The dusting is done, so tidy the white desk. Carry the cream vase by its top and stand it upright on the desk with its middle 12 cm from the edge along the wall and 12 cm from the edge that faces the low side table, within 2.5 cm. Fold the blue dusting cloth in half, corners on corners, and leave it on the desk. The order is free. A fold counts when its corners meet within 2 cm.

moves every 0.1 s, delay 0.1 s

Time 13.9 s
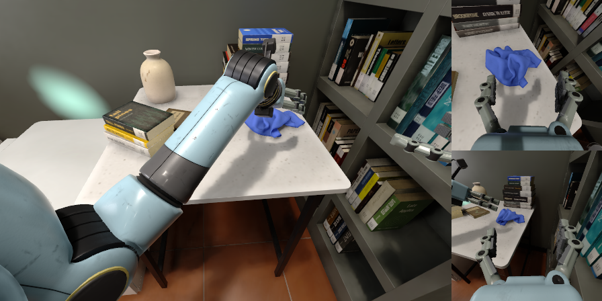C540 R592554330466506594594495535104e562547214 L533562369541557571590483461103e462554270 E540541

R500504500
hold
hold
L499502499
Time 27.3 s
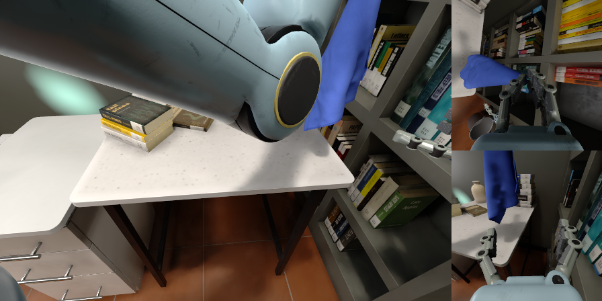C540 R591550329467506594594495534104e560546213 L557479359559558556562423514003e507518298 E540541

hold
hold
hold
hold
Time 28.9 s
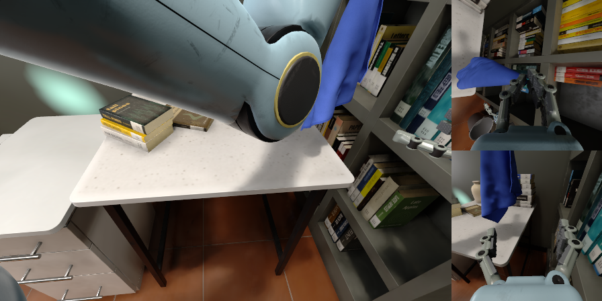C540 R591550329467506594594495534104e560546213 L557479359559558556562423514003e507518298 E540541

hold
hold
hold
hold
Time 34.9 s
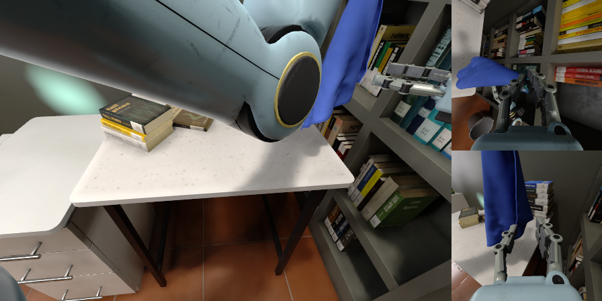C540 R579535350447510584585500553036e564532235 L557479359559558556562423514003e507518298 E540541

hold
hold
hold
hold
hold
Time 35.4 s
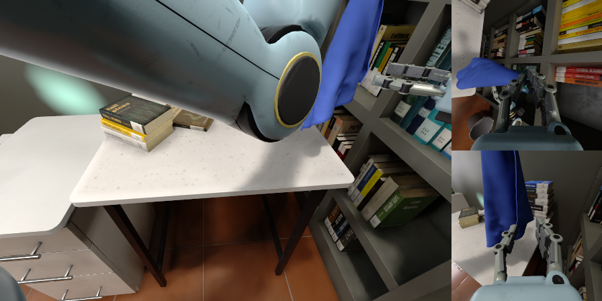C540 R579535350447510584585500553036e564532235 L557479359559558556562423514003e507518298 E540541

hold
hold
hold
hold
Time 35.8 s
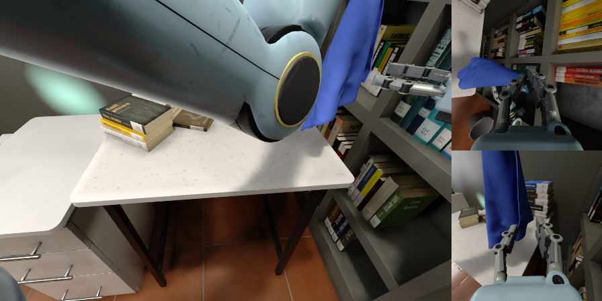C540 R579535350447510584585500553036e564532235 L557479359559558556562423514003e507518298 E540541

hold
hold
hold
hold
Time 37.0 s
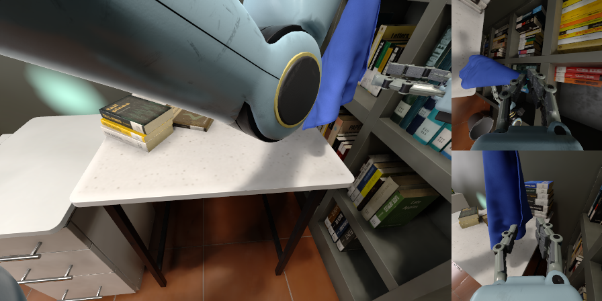C540 R579535350447510584585500553036e564532235 L557479359559558556562423514003e507518298 E540541

hold
hold
R493500502500497501500
R486501505501494502500
R485501508501495501500
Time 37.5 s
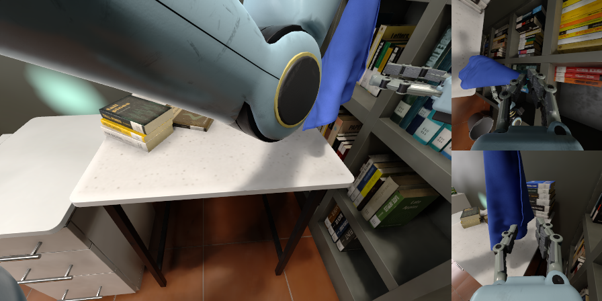C540 R577535350444509583583501556036e564531236 L557479359559558556562423514003e507518298 E540541

R488500509500497500500
R490500509500499500500
R491500510
R492501511
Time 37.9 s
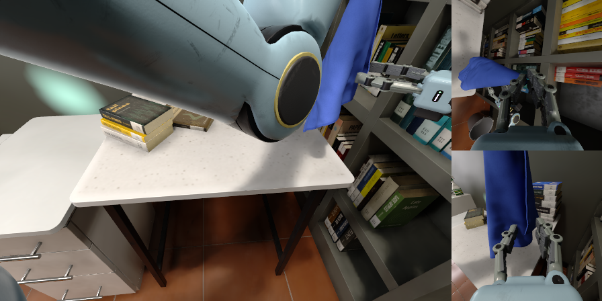C540 R572535354441508580581501559036e564528240 L557479359559558556562423514003e507517298 E540541

R492501510500500500482
R494500505
R497499501500500500464
R499500499
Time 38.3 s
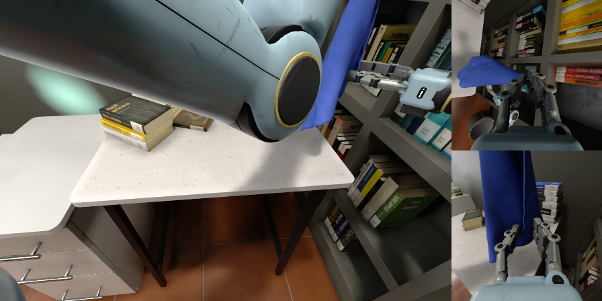C540 R569536358441508580581501559021e563526243 L557479359559558556562423514003e507518297 E540541

R499499498
hold
hold
hold
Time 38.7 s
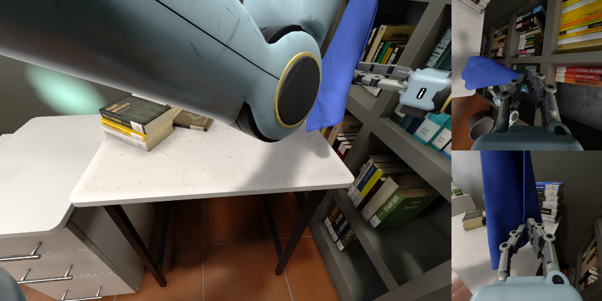C540 R569536357441508580581501559002e563526242 L557479359559558556562423514003e507518298 E540541

hold
R503499494
R507498489
R509497486
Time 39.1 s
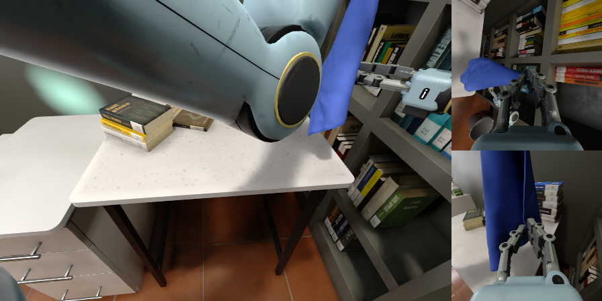C540 R570535356441508580581502559002e563527242 L557479359559558556562423514003e507517298 E540541

R508497486
R508497486
R508498487
R505498492
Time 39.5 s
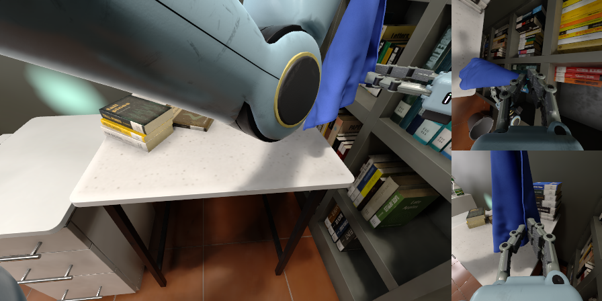C540 R574534350441508581581502559002e563531237 L557479359559558556562423514003e507518298 E540541

hold
hold
hold
hold
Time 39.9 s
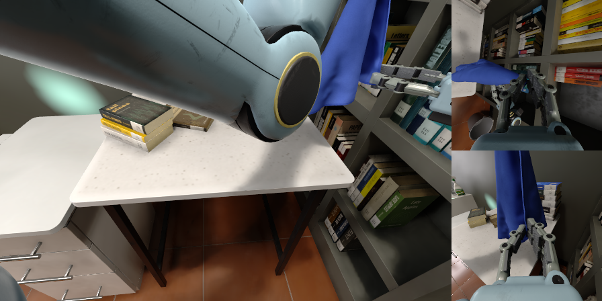C540 R574534349441508580581502559002e564531236 L557479359559558556562423514003e507518298 E540541

hold
hold
hold
hold
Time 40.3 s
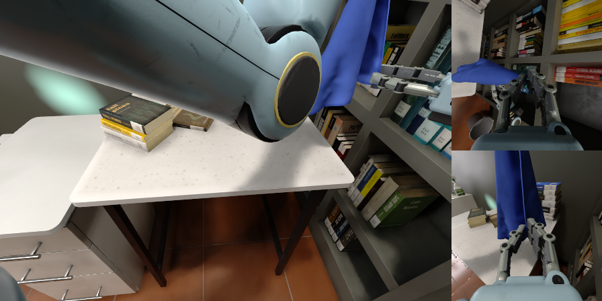C540 R574534349441508580581502559002e564531236 L557479359559558556562423514003e507518298 E540541

hold
hold
hold
hold
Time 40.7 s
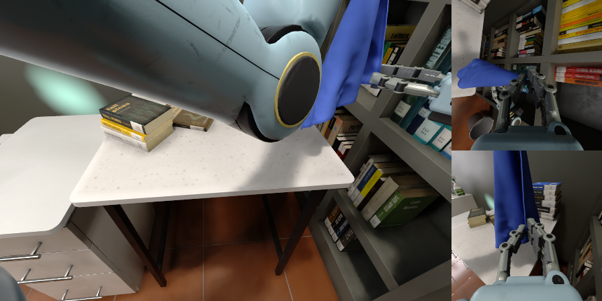C540 R574534349441508580581502559002e564531236 L557479359559558556562423514003e507518298 E540541

hold
hold
hold
hold
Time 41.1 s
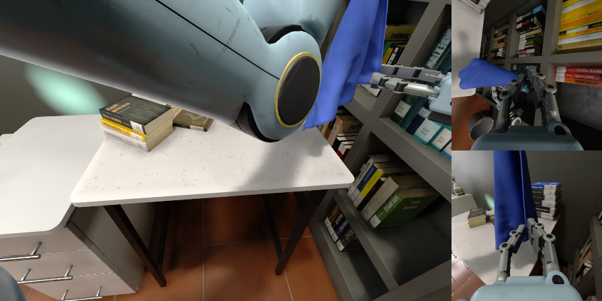C540 R574534349441508580581502559002e564531236 L557479359559558556562423514003e507518298 E540541

hold
hold
hold
hold
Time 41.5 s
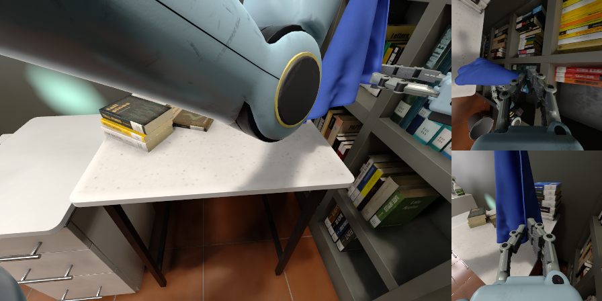C540 R574534349441508580581502559002e564531236 L557479359559558556562423514003e507518298 E540541

hold
hold
hold
hold
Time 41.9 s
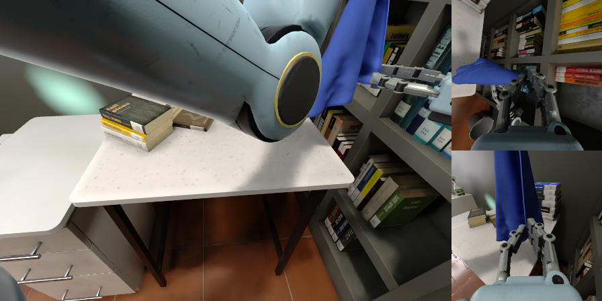C540 R574534349441508580581502559002e564531236 L557479359559558556562423514003e507518298 E540541

hold
hold
hold
hold
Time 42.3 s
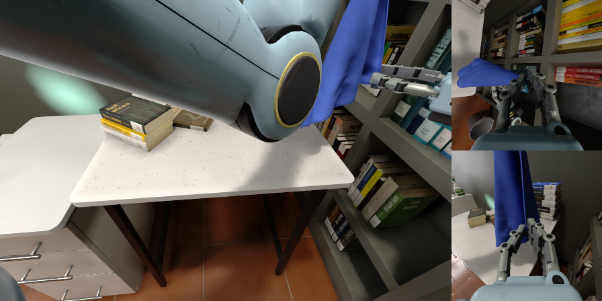C540 R574534349441508580581502559002e564531236 L557479359559558556562423514003e507518298 E540541

hold
hold
hold
hold
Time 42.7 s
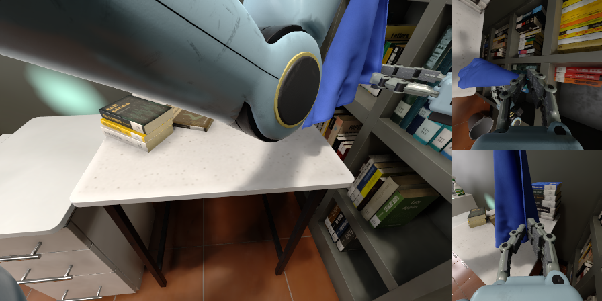C540 R574534349441508580581502559002e564531236 L557479359559558556562423514003e507518298 E540541

hold
hold
hold
hold
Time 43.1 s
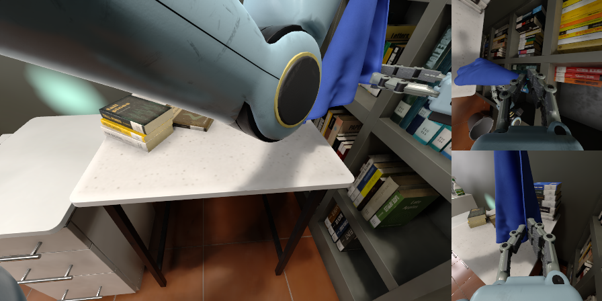C540 R574534349441508580581502559002e564531236 L557479359559558556562423514003e507518298 E540541

hold
hold
hold
hold
hold
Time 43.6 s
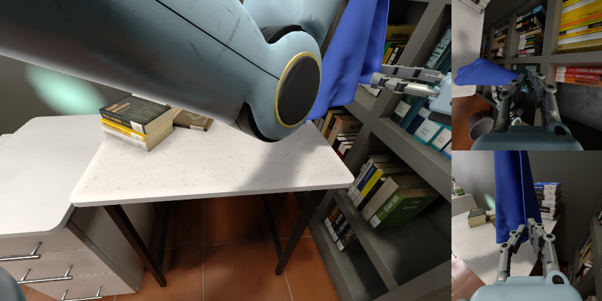C540 R574534349441508580581502559002e564531236 L557479359559558556562423514003e507518298 E540541

hold
hold
hold
hold
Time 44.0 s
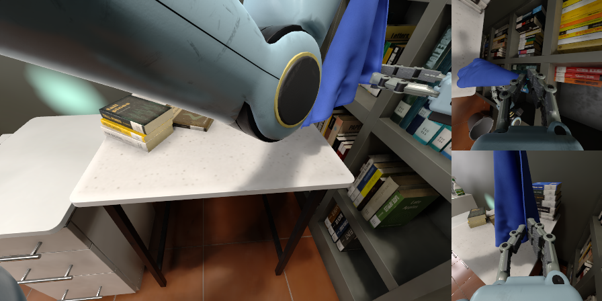C540 R574534349441508580581502559002e564531236 L557479359559558556562423514003e507518298 E540541

hold
hold
hold
hold
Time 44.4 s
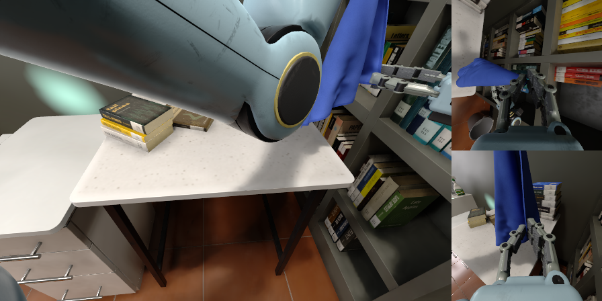C540 R574534349441508580581502559002e564531236 L557479359559558556562423514003e507518298 E540541

hold
hold
hold
hold
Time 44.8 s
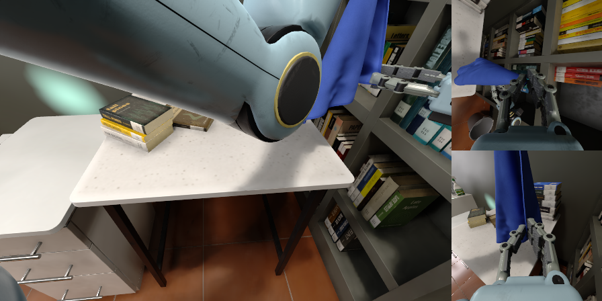C540 R574534349441508580581502559002e564531236 L557479359559558556562423514003e507518298 E540541

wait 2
R499499500500500499500 L497500500
R499497500502499495500 L488504506505499497500
R499494499504497490500 L478509512510498495500
R498493499505496487500 L473513514512498495500
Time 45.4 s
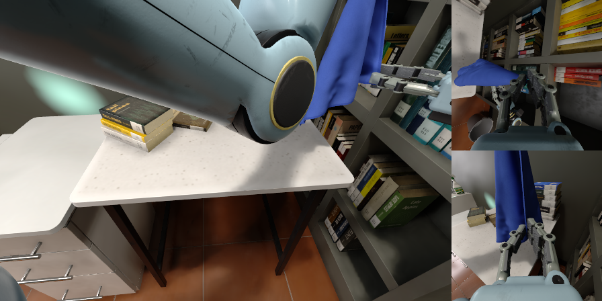C540 R574534349441509580580498559002e564531236 L555479360560555558561422512003e505520298 E540541

R497492499505496487500 L472513512512498495500
R498493498505496487500 L473514509512498496500
R498494497505496487500 L474514507512498497500
R498495497506496487500 L476515505512499498500
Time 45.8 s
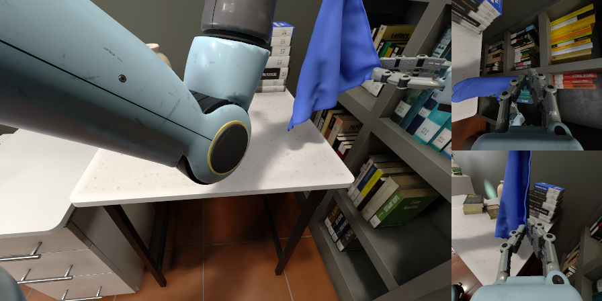C540 R573531348439515578575479563002e564530238 L544485365561540568555417499003e490534297 E540541

R497496497505496487500 L477516503512500499500
R498496496505496487500 L478517501512500499500
R498496495505496488500 L479517499511500499500
R498496495505496488500 L481517498511501500500
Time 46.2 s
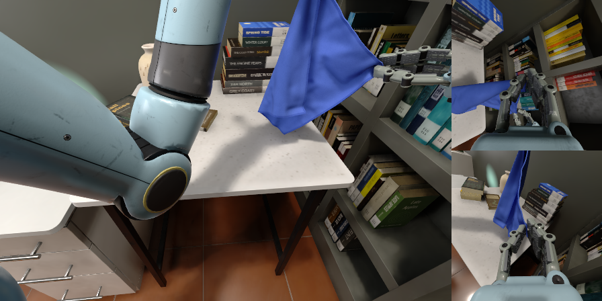C540 R573529347438521576565460565002e564530238 L534492367562526574554417484003e471545293 E540541

R497496495505496487500 L482517497511502500500
R497496495505496487500 L483517495510502500500
R497496495505496487500 L484516493510503500500
R497495494506495488500 L484514492511503501500
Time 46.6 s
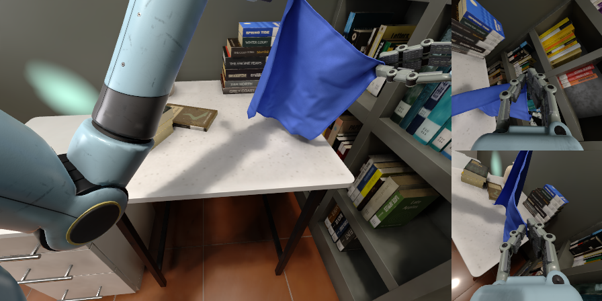C540 R572528345438527574552444564002e563530238 L526499365563514576553420470003e450551287 E540541

R496495493506494488500 L484514490511503502500
R495495492505493489500 L485514488510504502500
R495494491505492490500 L485514485510505502500
R495494490506492490500 L486513483510506503500
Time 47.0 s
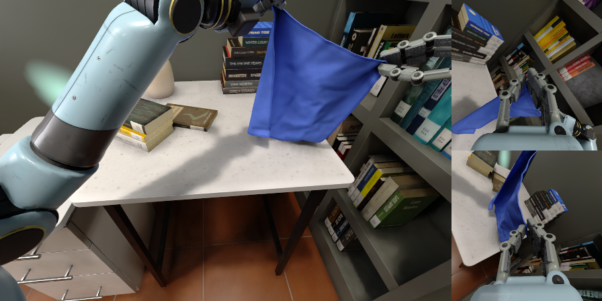C540 R570526342438532571536431563002e562530238 L520505361567503574553427456003e429550282 E540541

R495495489506492490500 L487513480511507504500
R495496488506492490500 L489513477511508505500
R496495487506493491500 L490513475510509506500
R497496486504495494500 L492512474510510506500
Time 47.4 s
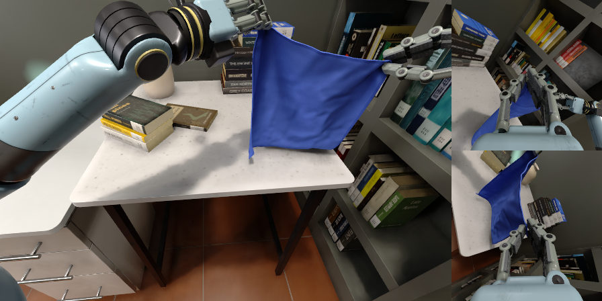C540 R568524337435536567517421559002e562531238 L515511352575496567551439439003e408544278 E540541

R498497485 L493511473510511507500
R499497485500499499500 L495510473510511507500
R500496485500500498500 L497510473510512507500
R501497486501501497500 L498509474511513507500
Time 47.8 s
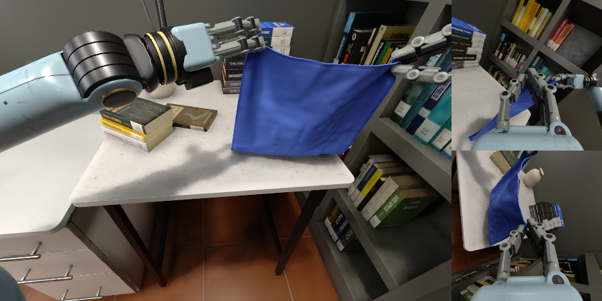C540 R567522331434537565510418557002e561533236 L512516341584495553545454424003e392533278 E540541

R501498487501501498500 L499508475511513508500
R500498488500501498500 L501506476510513507500
R500498488500501498500 L502505477510513507500
R499500489500500498500 L501504479511513507500
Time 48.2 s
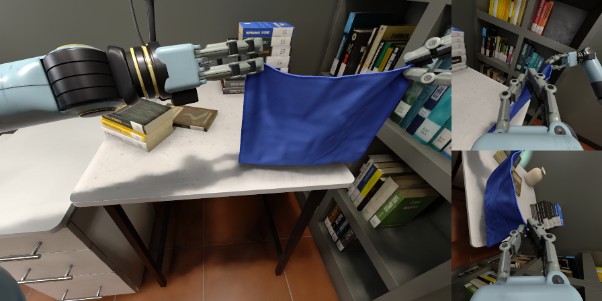C540 R568521325437539567508418556002e559536232 L511520329593497536533471410003e383522282 E540541

R499503490500499498500 L501503480511514507500
R499504491 L502505482510514507495e494477522
R499507491500500499500 L501507483510513507500
R499509490501500499500 L500510483510514509500
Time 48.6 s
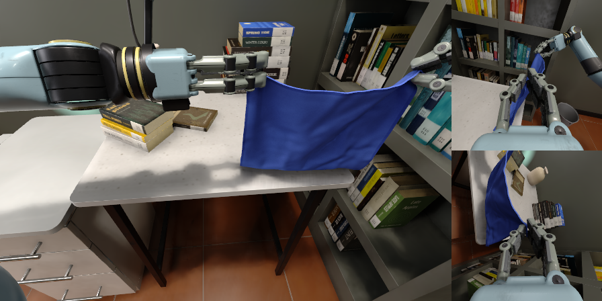C540 R567522321438541567506417556002e558538229 L512521321599502517517488402002e379512291 E540541

R500510490501500498500 L499510485510514509500
R500512491 L498510487510513508500
R500510493500500499500 L498509490507511507500
L499504495503506504500
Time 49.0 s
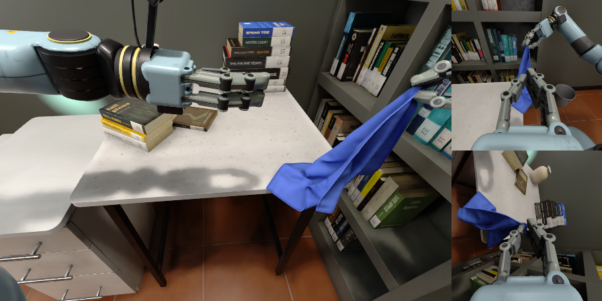C540 R567527317439542568504417555002e557542225 L511526314599513498498504400000e378504299 E540541

R500501499
hold
L500500500 E496500
E476501
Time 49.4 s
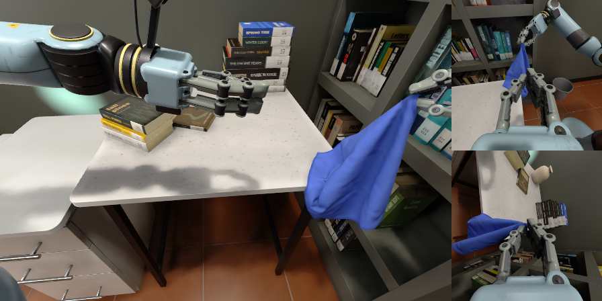C540 R567528316439542568504417555002e556542224 L511527313598517493492507401000e378502301 E540541

R500499500 E447502
E420503
E411504
E425503
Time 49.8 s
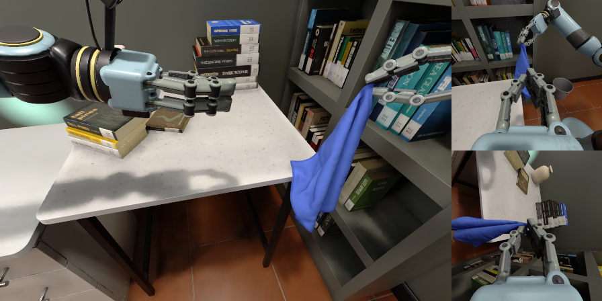C541 R555529324431542559497417555002e557543231 L500528313598517506505507400000e370504284 E530541

hold
hold
hold
hold
